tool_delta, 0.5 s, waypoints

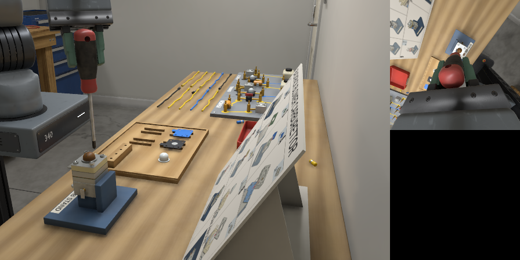R -178 114 615, 12 96 -26, -91 0 -41, 32. Base. Camera 1221, 0 36 93, 100 -1 0

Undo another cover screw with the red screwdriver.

R493477499464501621468 B500500500
